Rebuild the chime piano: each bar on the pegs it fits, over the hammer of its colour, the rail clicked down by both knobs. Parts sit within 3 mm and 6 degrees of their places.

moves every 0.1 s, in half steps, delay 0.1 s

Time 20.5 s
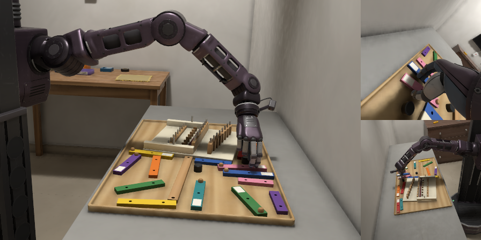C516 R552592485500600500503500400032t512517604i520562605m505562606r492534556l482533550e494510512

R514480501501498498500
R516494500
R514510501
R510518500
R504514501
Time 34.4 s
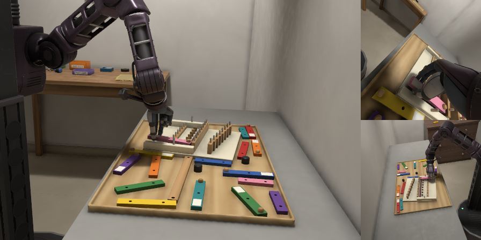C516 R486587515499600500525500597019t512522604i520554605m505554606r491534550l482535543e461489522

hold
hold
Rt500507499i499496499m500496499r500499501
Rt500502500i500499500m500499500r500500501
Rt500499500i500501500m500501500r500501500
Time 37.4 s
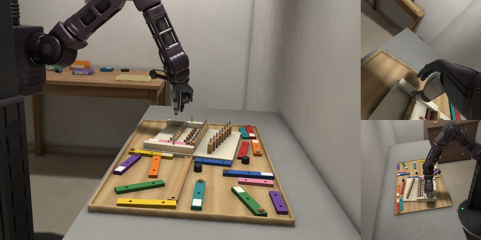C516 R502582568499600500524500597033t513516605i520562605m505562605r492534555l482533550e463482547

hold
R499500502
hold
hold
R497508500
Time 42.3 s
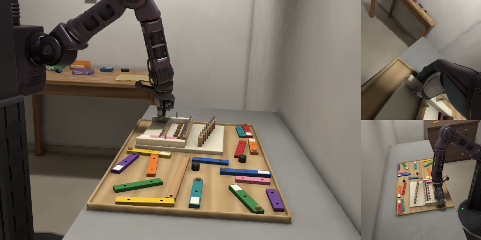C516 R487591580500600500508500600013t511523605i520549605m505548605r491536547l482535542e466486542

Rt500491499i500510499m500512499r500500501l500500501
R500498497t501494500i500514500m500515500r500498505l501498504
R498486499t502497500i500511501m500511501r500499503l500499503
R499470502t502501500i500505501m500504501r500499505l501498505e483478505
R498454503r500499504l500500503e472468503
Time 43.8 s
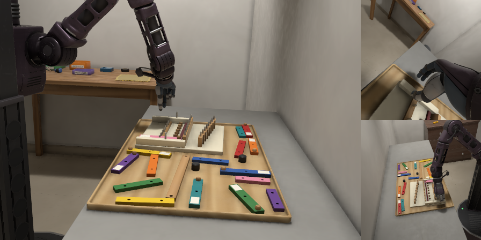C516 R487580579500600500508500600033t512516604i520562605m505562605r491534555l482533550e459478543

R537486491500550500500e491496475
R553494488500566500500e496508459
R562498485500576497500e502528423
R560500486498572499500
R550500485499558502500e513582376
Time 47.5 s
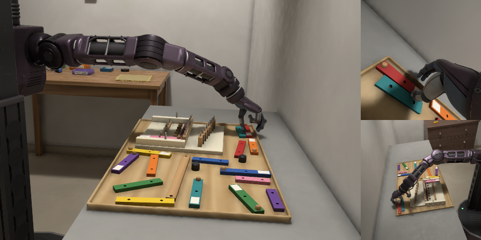C516 R564592560510600499599490496033t512516604i520562605m505562605r491534555l482533550e480529532

R486502502
R483502502
R482502501
R482502501t501498501
R482500501t501496501
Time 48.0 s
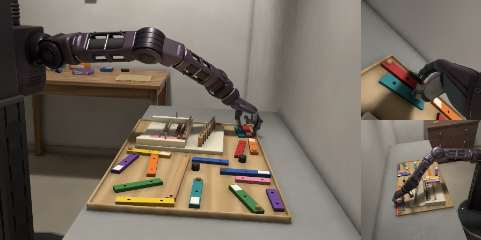C516 R561593560513599499599487496030t512520604i520562605m505562605r491534555l482533550e479524531

R489492501
R497484500t500494501
R514482501499500512500
R523490500501500524500t499500500
R514500501503500522500
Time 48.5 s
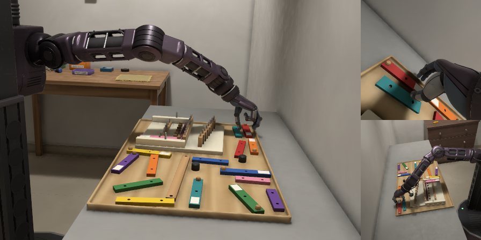C516 R562590560508600499600492496035t513515605i520562605m505562605r491534555l482533550e479522531

hold
R497498500499500502500
hold
hold
hold
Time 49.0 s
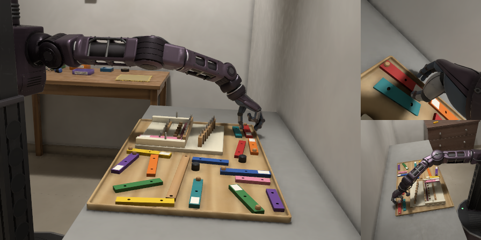C516 R563591560500600500600500496034t512516605i520562605m505562605r491534555l482533550e480529533

R503500500
R507502501500498497500
R507504501499498492500
R500508500498500486500
R494508501499500482500
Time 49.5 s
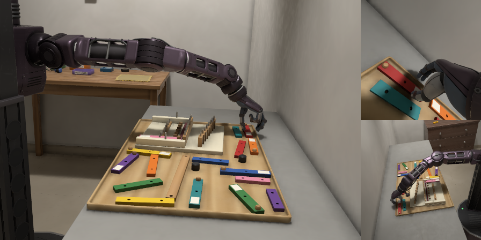C516 R564592560502600500600498497034t512516605i520562605m505562605r491534555l482533550e480531533

R492510501501500483500
R487508500501500488500
R484504500
R483498502
R482498501
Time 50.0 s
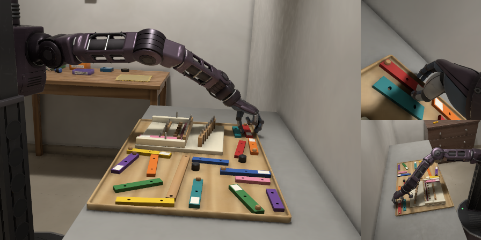C516 R563594560513599500599487496033t512516605i520562605m505562605r491534555l482533550e479525532

R482498501
R484498500
R489490501
R497482500499500502500
R513482503499500514500
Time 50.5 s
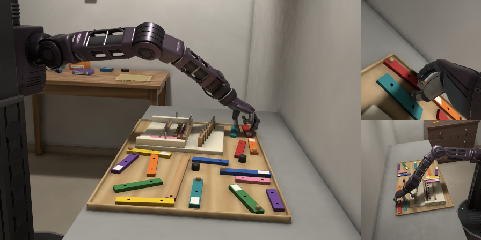C516 R560593560513599500599487496033t512516605i520562605m505562605r491534555l482533550e478521531

R524488501500500526500
R516500500503500522500
hold
R497496500499500502500
R497496500
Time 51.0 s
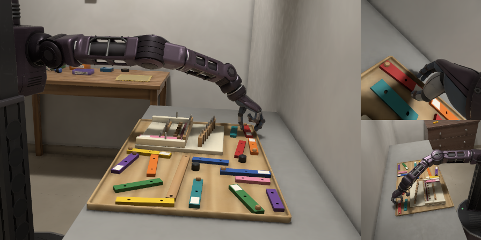C516 R563591560500600501600500496033t512516605i520562605m505562605r491534555l482533550e480529533

hold
hold
R494500501500498500500t501504500i500498500m500498500
R492504501t501512497i499495499m500495498r500500499l500500499
R493508502t501506499i500498500m500498499r501500500l500501500
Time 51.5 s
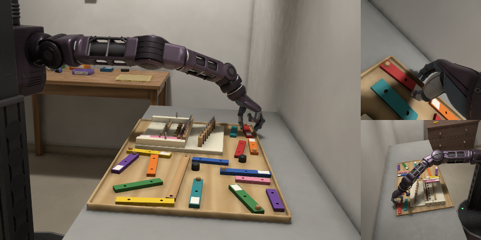C516 R563591560500600500600500497030t512518605i520561605m505561605r491534555l482533550e480529533

R496510502t501512497i500494499m500494498r500501498l500501499
R497512500t500495501i501500500m500500501r500500501l500500501
R497514500r500500501
R493512499
R490508500
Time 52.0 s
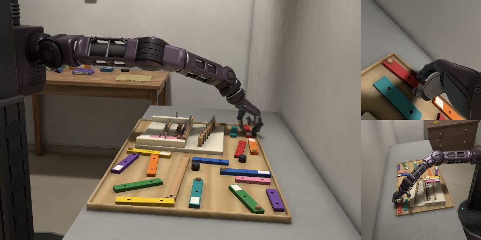C516 R562594561500600500600500497024t513522604i520558605m505558605r492534556l482533550e480530533

R487508500m500502501
R487508500
Rm500502501
Rm500502501
hold
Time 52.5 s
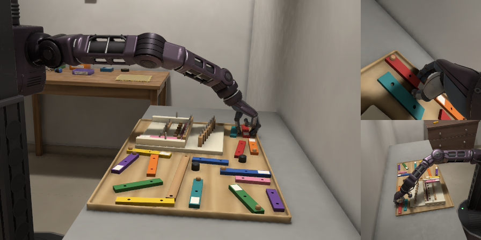C516 R560596560500600500600500497027t513520604i520559605m505559605r492534556l482533550e480528533

hold
Rt500504500i500496500m500495500
hold
Rt500504500
Rt500499500i499501500m500495500
Rt500503499i499499500m500499499
Rt500508498i499497499m500497498r500500498l500500498
Rt501511497i499495499m500496498l501500498
Rr500500497
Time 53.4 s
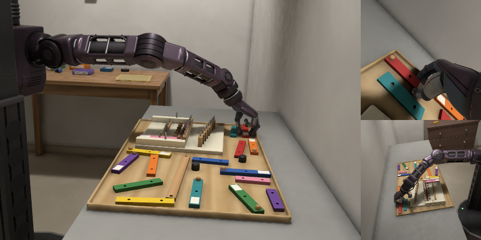C516 R560596560500600500600500497020t513522604i520556605m505554605r492534555l482533550e480528533

R499484502l501500498
R499458502r500500498
R488426503498506499500t500509498i500496499m500495498r500500498l500500498
R468406505498518499500r500500498l500500498
R439408510498538499500
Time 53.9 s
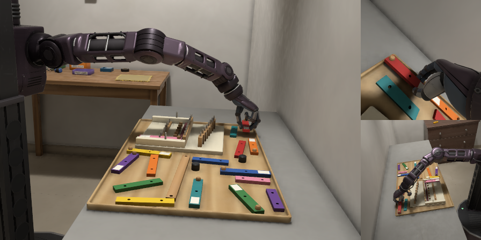C516 R560589561500600500600500496019t513523604i519556605m505555605r492534552l483533547e479522532

R406432516497560500500r500500498l500500498
R383460520496576502500
R374482521495582503500
R374494521496584505500r500501498l500501499e488446554
R374500521496584505500e481436582
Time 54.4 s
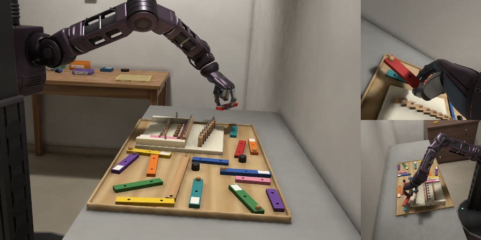C516 R537574564499600497585500447019t513523604i520556605m506554605r492533550l482533545e473500535

R373500520496584505500e474432604
R372502521498584506500e472448595
R373500522499584507500t501509498r499501499l500501499e473462580
R374500521499584507500e478476554
R390500518499574507500e485484532
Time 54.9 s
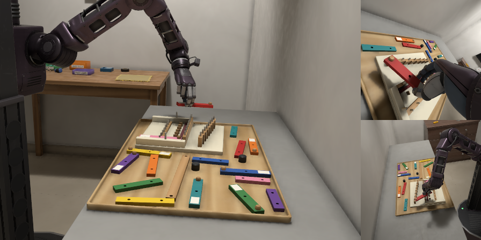C516 R509574569495600497536500407019t513523604i520556605m506554605r492534548l482534544e466485556

R416500513501556506500
R450510509502534504500
R476530504
R493546502500504503500
R498550499
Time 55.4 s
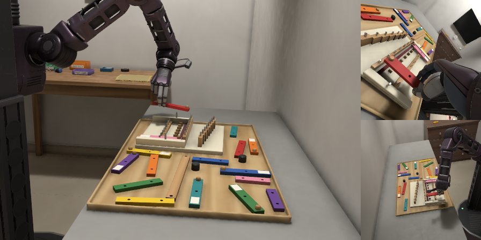C516 R488577572491600501489500401019t513523604i520556605m506554605r491535547l482535543e465484561

R498538499
R497518500
hold
hold
hold
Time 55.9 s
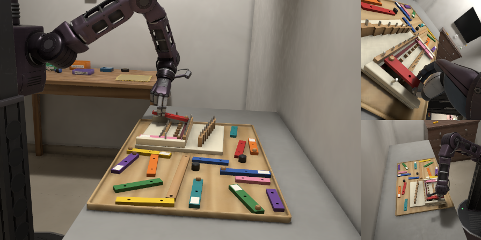C516 R488584572490599501488500401019t513523604i520556605m506554605r491535547l482535543e468489563

Rm499496499r500500502
hold
hold
Rr500499501
Rr500499501
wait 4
R497500500501492498500
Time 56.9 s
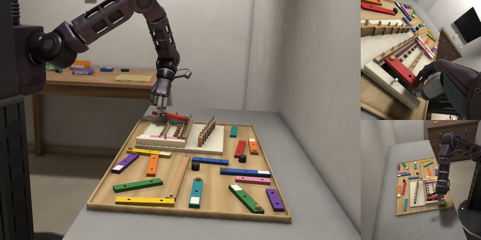C516 R488584572490599501488500401019t513523604i520556605m505555605r491534550l482535543e468489563

R496502502501484496500
R496504502501486496500
R497506500
R500508500
R500508500
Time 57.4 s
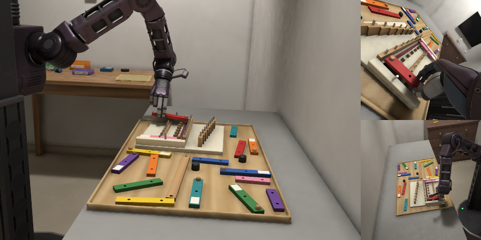C516 R488585572492600501496501400019t513523604i520556605m505555605r491534550l482535543e468488564

R499508502
R497506500
hold
hold
Rt501507498i500497499m500497499r500499501
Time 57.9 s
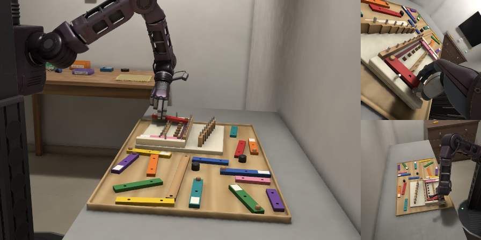C516 R488587572492600501496501400019t513523604i520556605m505555605r491534550l482535543e469489564

Rt500502500i500499500m500499500r500500501
Rt500499500i500501500m500501500r500501500
Rt500497500i500503500m500503500r500501499
Rt500495500i500505500m500505500
Ri500504500
Ri500501500
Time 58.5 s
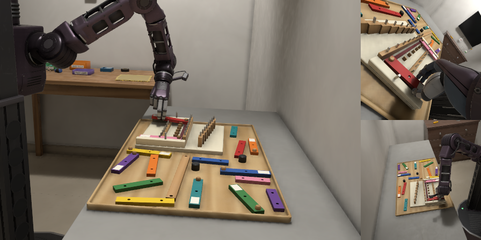C516 R488587572492600501496501400023t513522604i520558605m505557605r492535550l482535543e469489564

Rt500498500
R499496502t500498500
R499470502
R500444500t500499500m500501500r500500502l500500501
R502442497500496500500i500501500l501498502
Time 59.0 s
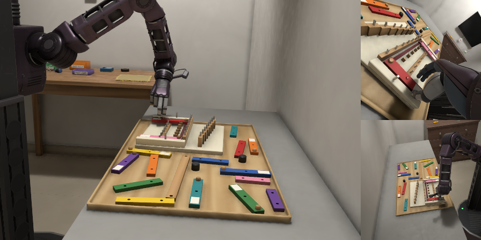C516 R488584572492600501496501400030t513517604i520560605m505560605r492534549l482535543e468488563

R511458493500492500500l500498504
R539478482500476500500r500500502l500499503
R570490469500458497500i500501500l500500502e500500480
R595498457500442497500r500500502l500500501e507506472
R607500451499434494500r500500502l500500501e510510462
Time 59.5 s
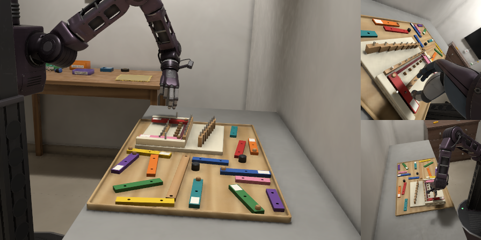C516 R496576569492600500512501401031t513517604i520561605m505561606r492534552l482533547e465483558

R612500448501430496500l500500501e511514453
R615498448502430494500r500500502l501500501
R615498448502430494500l501500501
R615500448502430494500l500500501
R616500446501430496500l500500502
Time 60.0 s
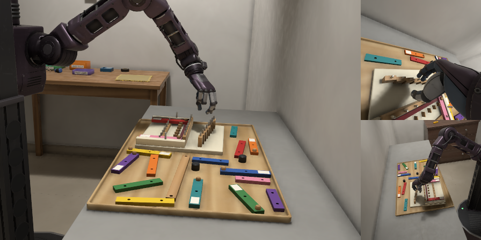C516 R527576555496600498569501428032t513517604i520562605m505561606r492534555l482533548e467487546

R613500446502430497500r500499500
R612506448504432495500
R604514452504436495500
R586540461502446494500
R561564474501462496500
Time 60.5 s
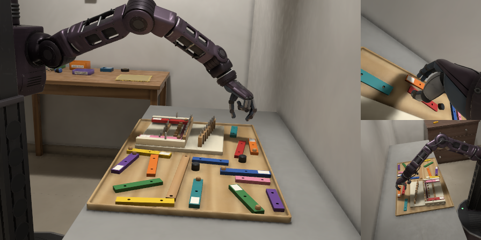C516 R554578542498600500597501477032t513517604i520562605m505561606r492533555l482533550e472503529

R533568487500480497500
R512554497500492497500
R502530501
R496512502
R497502500500500500500
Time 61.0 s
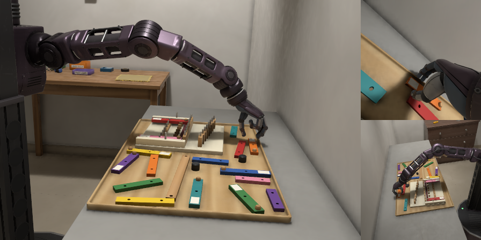C516 R561591539500600500599500490032t513517604i520562605m505561606r492533555l482533550e477519527

hold
hold
R498498503
R498500503
R498504503500500503500
R499508502501500506500
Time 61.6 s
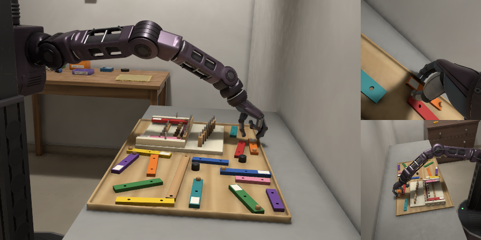C516 R561591539500600500599500490032t513517604i520562605m505561606r492533555l482533550e477520528

R499510502501500508500
R496508502
R490504503500500503500
R486500502
R483498502
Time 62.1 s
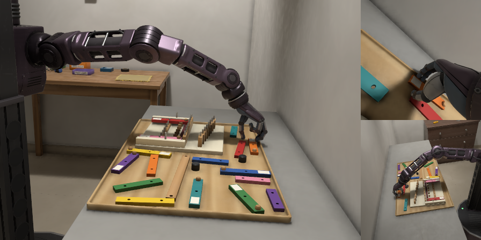C516 R560594539495600501599505490032t513517604i520562605m505561606r492533555l482533550e478523528

R482500504
R483500505
R485500503
R483500502
R483500502m501499499
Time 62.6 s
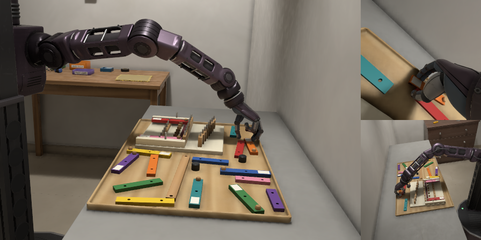C516 R557593540495600501599505490032t513517604i520562605m505562606r492533555l482533550e477518527

R482500504
R485496503
R492486501
R500482500500500497500
R507486501499500492500
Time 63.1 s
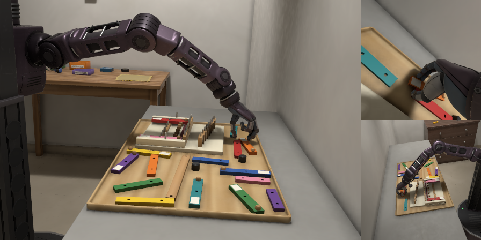C516 R554593540495600500599505490032t513517604i520562605m506562605r492533555l482533550e475514527

R510494500499500492500
R506498502499500494500
hold
hold
hold
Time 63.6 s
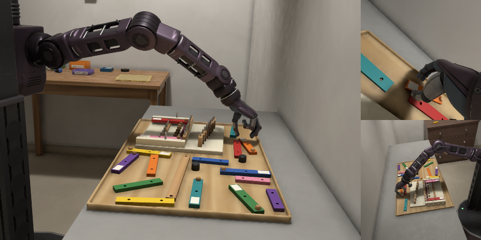C516 R556591540500600500599500490032t513517604i520562605m506562605r492533555l482533550e475513527

R498488503500494500500
R498480503500488500500
R495482506500480500500
R495494509500474500500
R497508508500474500500
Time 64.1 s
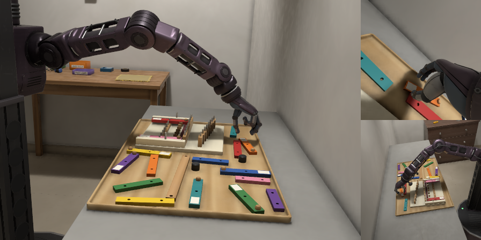C516 R556589540500600500600500497032t513517604i520562605m506562605r492533555l482533550e475513525

R498518506500480500500
R498516503
hold
hold
hold
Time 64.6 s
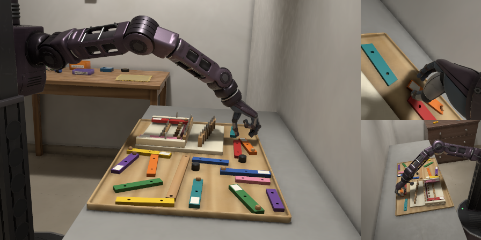C516 R555591541500600500599500511032t513517604i520562605m506562605r492533555l482533550e474516523

R498508503
R498516503
R498522503
R499520502
R497514500
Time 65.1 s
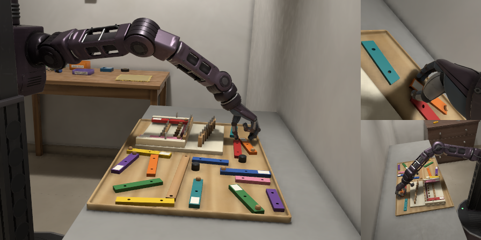C516 R555595541500600500599500511032t513517604i520562605m506562605r492533555l482533550e475518523

hold
hold
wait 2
Rt500504500i500496500m499496500
hold
Ri500495500
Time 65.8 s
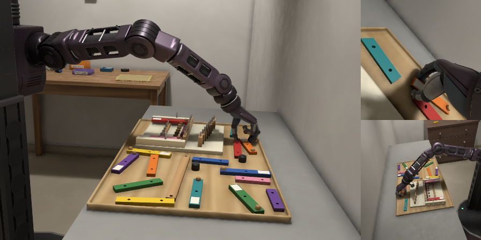C516 R555596541500600500599500511029t513519604i520561605m505560605r492533555l482533550e475519524

Rt500503500i500495500m500496500
Rt500503500i500495500
Ri500495500m500496501
Rt499498501i500494500m500501501
Rt499499500i500498500m501500500
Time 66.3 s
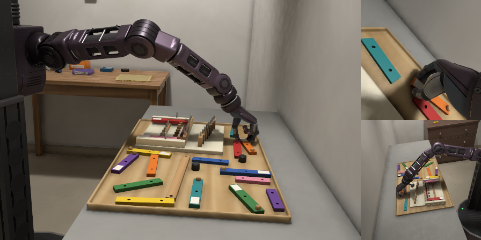C516 R555596541500600500599500511021t513522604i520556606m505555606r492533555l482533550e475519524

Rt500505499i499498499m500498499
Rt501511497i499497498m500495498r500500498l500500498
R499482502t501512497i499496498l501500498
R499452502i499494499m500495499r500500497
R497424500m500495498l501500498
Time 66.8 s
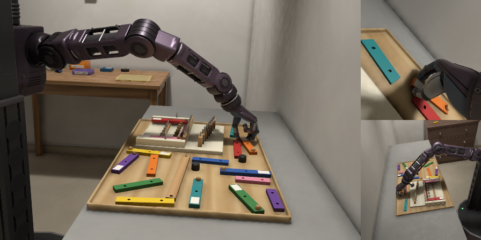C516 R555595541500600500599500511019t513523604i520555605m506555605r492533554l482533549e475518524

R496414502r500500498
R496414502m499495498r500500498l500500498
R499414502
R499432502r500500498l500500498
R499464502
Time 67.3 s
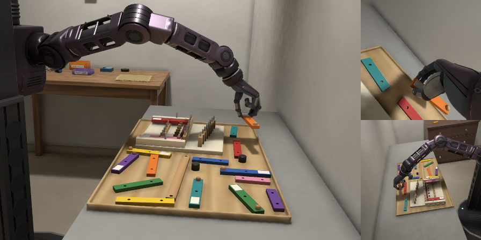C516 R555575541500600500599500511019t513523604i520554606m505555605r492533551l482533546e471509520

Rr500500498l500501498
hold
hold
R496498502r500501499l500501499
hold
B496499496
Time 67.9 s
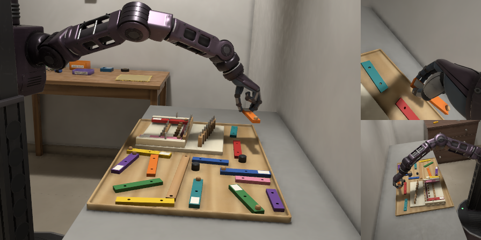C516 R555571541500600500599500511019t513523604i520554606m505555605r492533548l482534544e470507520

B485495484
Rr499501499 B470491467
B457488453
B450487445
B449486445
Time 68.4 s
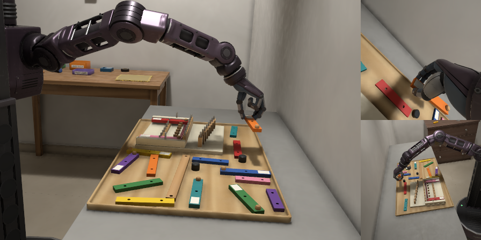C516 R553571512500600500600501502019t513523604i520554606m505555605r491535547l482535543e466507498

B453487449
B463490459
B477494474
hold
hold
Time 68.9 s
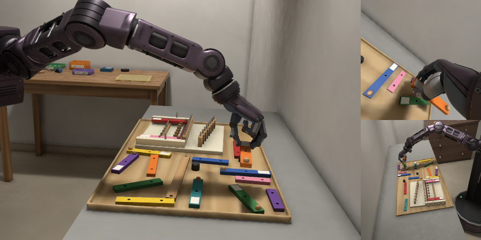C516 R541571456500600501599500485019t513523604i520554606m505555605r491535547l482535543e454507459

hold
hold
hold
hold
hold
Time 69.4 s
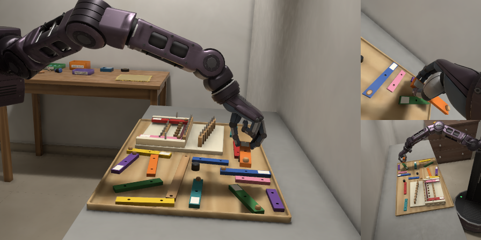C516 R542571458500600500599500485019t513523604i520554606m505555605r491535547l482535543e454507459

R488500521
R478500541
R461498569501498498500
R449500595
R439502610503494500500
